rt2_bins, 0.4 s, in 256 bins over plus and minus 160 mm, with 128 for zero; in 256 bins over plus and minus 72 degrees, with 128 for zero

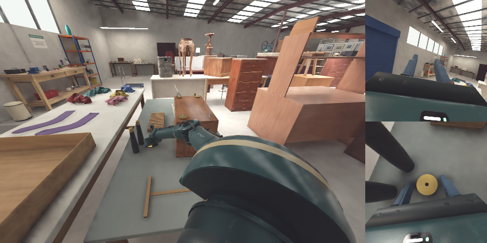R 626 -572 16, 59 -27 -76, -43 -90 -1, 68. L 521 260 586, 89 -9 46, -10 -100 0, 42. Base. Head -60 29. Camera 75 -78 584, 44 -76 -48, -87 -50 0

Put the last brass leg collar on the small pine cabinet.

0 128 128 127 128 128 128 186 128 128 128 128 128 128 158 128 128 128 128 128
